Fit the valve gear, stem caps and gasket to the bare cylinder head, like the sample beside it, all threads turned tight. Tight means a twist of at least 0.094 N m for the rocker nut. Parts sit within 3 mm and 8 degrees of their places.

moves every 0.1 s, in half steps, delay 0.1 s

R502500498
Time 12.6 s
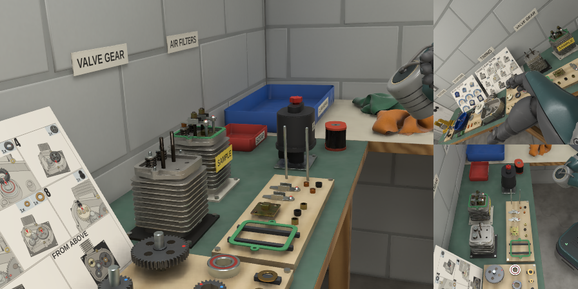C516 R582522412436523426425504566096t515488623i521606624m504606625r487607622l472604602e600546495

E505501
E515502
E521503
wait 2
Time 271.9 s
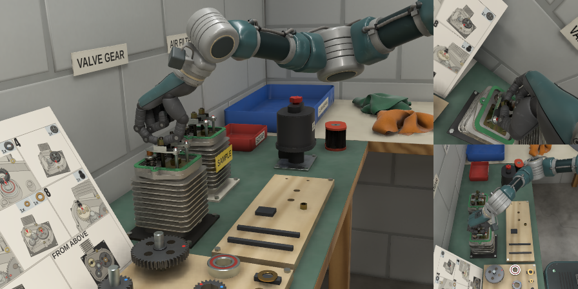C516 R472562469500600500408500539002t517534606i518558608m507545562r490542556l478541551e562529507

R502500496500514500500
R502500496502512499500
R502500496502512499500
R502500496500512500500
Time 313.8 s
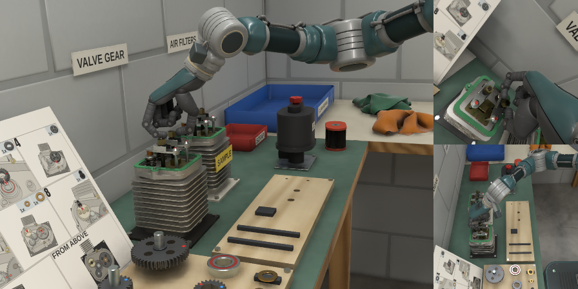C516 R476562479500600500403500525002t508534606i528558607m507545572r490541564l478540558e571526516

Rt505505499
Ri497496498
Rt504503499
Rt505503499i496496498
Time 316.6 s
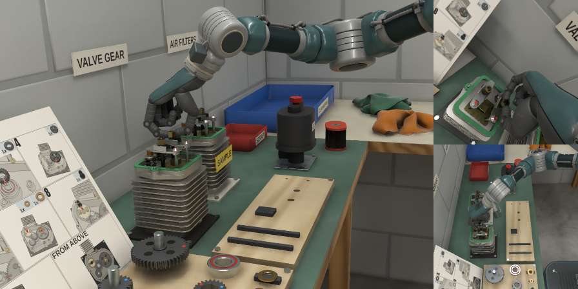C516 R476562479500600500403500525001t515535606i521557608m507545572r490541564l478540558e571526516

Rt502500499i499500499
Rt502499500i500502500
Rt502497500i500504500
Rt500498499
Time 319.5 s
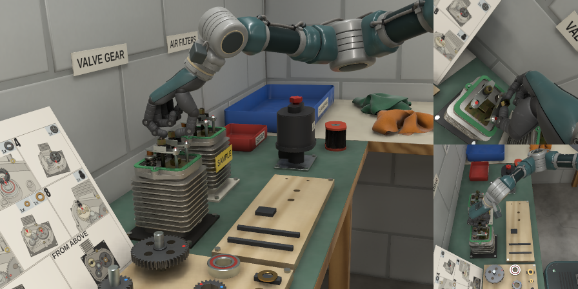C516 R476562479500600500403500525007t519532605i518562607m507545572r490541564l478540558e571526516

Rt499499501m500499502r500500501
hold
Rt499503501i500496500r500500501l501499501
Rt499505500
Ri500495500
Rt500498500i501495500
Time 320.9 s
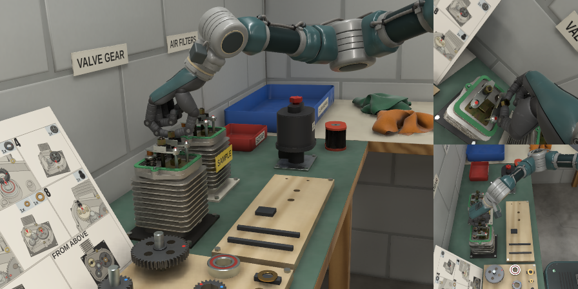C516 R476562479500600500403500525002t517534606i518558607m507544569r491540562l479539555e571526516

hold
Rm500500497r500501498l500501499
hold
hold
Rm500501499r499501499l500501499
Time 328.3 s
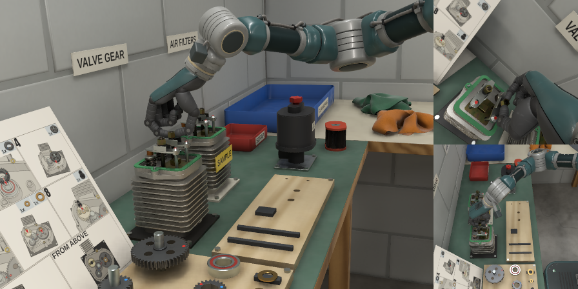C516 R477562479500600500403500525004t518533607i518559609m507545571r490541564l479540558e571526516

Rt493499500i506501500
Rt490501500i510498500
Rt490502500i508496500
Rt495504500i504495499
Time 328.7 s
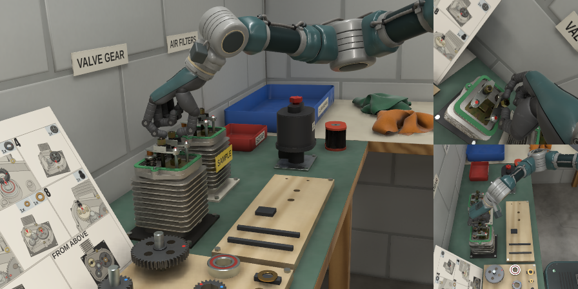C516 R477562479500600500403500525007t512532606i524562608m507545571r490541564l479540558e571526516

Rt501506499i499494498
Rt505507499i496493498
Rt506505499i496494498
Ri496495498
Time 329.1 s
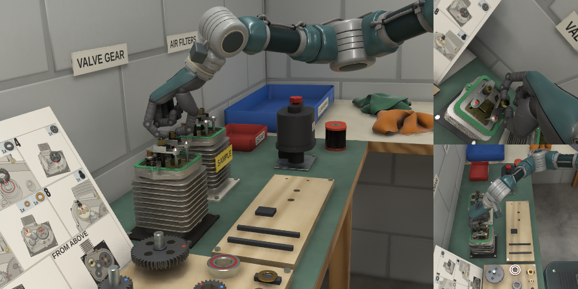C516 R476562479500600500403500525000t509537606i527556607m507545571r490541564l479540558e571526516

hold
Rt504503499i496496498
Rt505503498i496496497
Rt506503498i496496497
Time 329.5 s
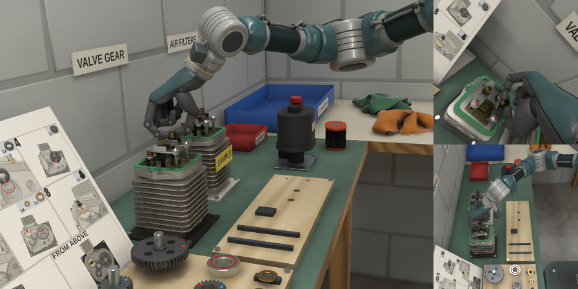C516 R476562479500600500403500525000t511537607i525556608m507545571r490541564l479540558e571526516

Ri496496497
Rt505504497i496495497
Rt505504498
Rt503499500i499499500
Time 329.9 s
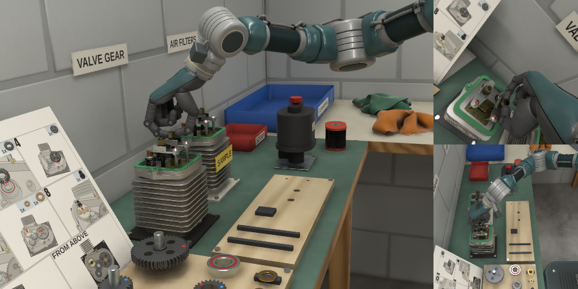C516 R476562479500600500403500525001t515535607i521558608m507545571r490541564l479540558e571526516

Rt502498500i500502500
Rt501497499i500504499
Rt499498499i501504499
Rt495499500i505502500
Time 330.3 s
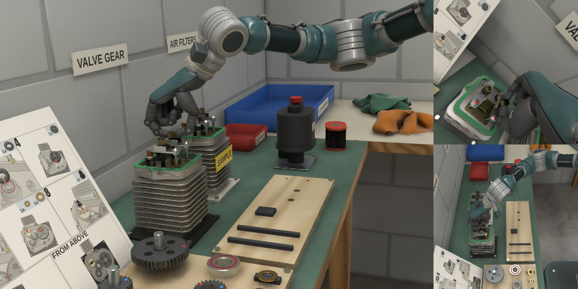C516 R477562479500600500403500525005t519533606i518560608m507545571r490541564l479540558e571526516

Rt491501500i508499500
Rt489502500i509496500
Rt492503500i505495500
Rt498504500i501494499
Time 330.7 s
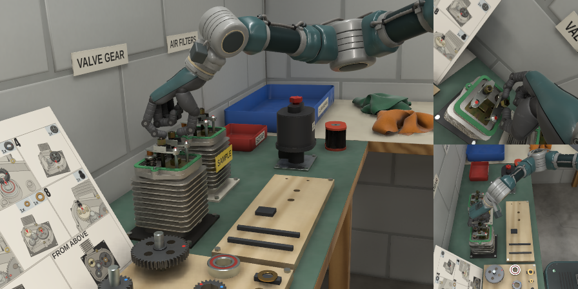C516 R477562479500600500403500525005t510533606i526561608m507545571r490541564l479540558e571526516

Rt504506499i497493498
Rt506507499i496493498
Rt505504499i496495498
hold
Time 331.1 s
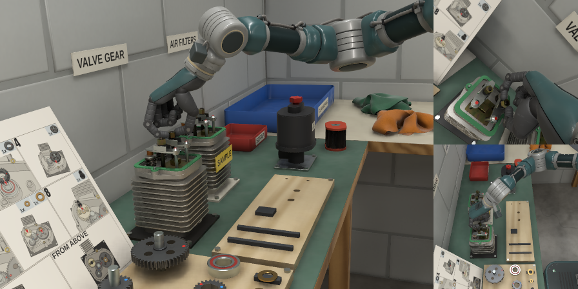C516 R476562479500600500403500525000t509537606i527555608m507545571r490541564l479540558e571526516

Rt505503498i496496497
Rt505503498i496496497
Rt506503498i496496497
Rt506503498i496496497
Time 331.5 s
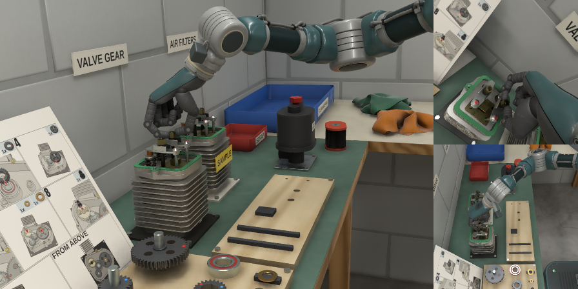C516 R476562479500600500403500525000t511536607i525556609m507545571r490541564l479540558e571526516

Rt506504498i496495497
Ri497495497
Rt504504498
Rt501499499i499501499
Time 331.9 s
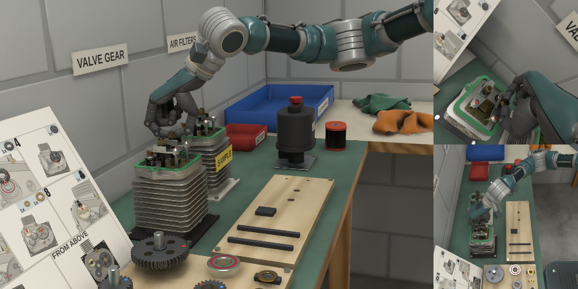C516 R476562479500600500403500525002t517535607i519558608m507545571r490541564l479540558e571526516

Rt501497499i499504499
Ri500504500
Rt497498500i503502500
Rt493500500i507500500
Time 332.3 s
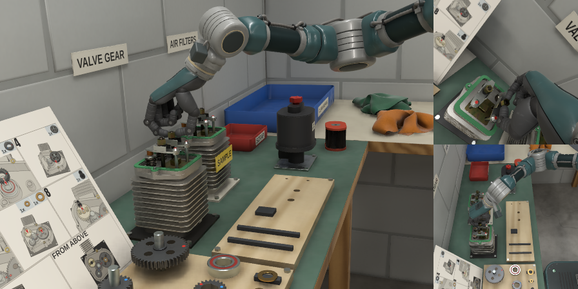C516 R477562479500600500403500525006t518532606i518561608m507545571r490541564l479540558e571526516

Rt490502501i510497500
Rt491502500
Rt496504500i503495499
Rt501506499i498494498
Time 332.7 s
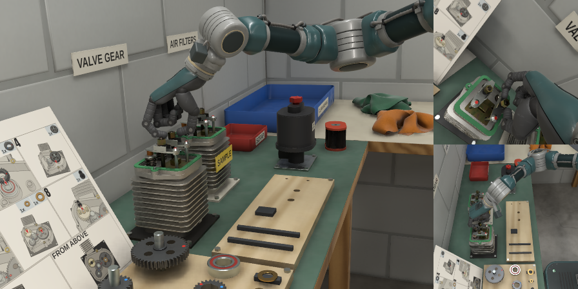C516 R477562479500600500403500525004t509533606i528560608m507545571r490541564l479540558e571526516

Rt505507499i496492498
Rt506505499i496494498
hold
Ri496495498
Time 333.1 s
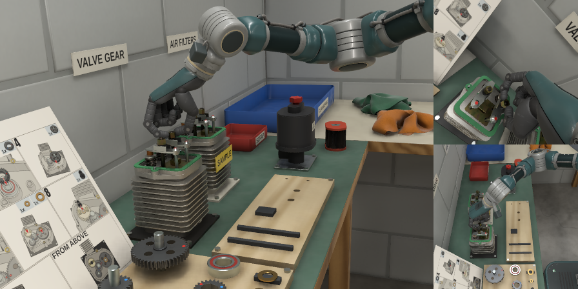C516 R476562479500600500403500525000t509537606i527556608m507545571r490541564l479540558e571526516

Rt505503498i495495497
Rt506503498i495496497
Rt506503498i495496497
Rt506503498
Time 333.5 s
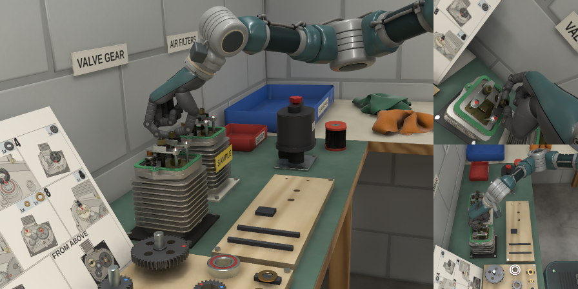C516 R476562479500600500403500525000t512536607i524557609m507545571r490541564l479540558e571526516

Rt505504498i497495497
Rt505504498
Rt502499500i498500499
Rt501498499i499503499
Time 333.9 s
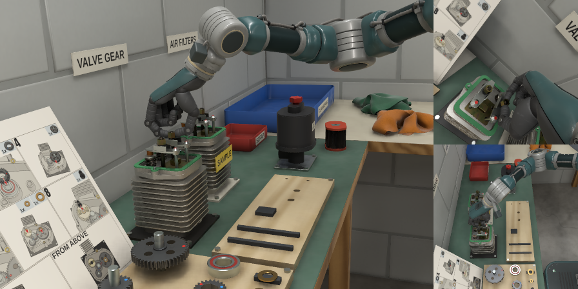C516 R476562479500600500403500525002t517535607i519558609m507545571r490541564l479540558e571526516

Rt501497499i500504499
Rt499498499i502503499
Rt495499500i506501500
Rt491501500i509498500
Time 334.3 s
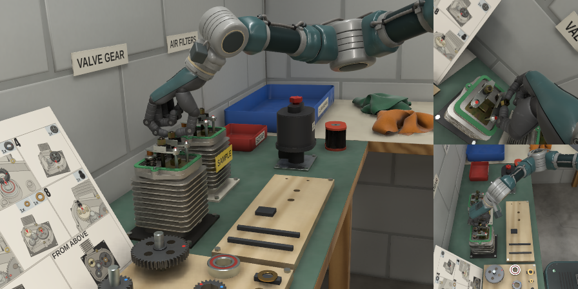C516 R477562479500600500403500525006t518532606i518561608m507545571r490541564l479540558e571526516

Rt489502501i508496501
Rt493503500i504495500
Rt499505500i500494499
Rt504507499i496493498
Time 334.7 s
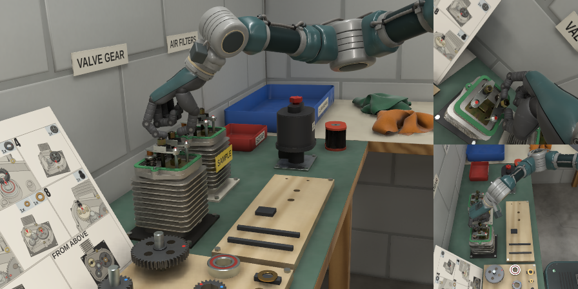C516 R477562479500600500403500525003t507533606i528558608m507545571r490541564l479540558e571526516

Rt506507499i496493498
Rt505504499i496495498
Rt505503499
Ri496496497
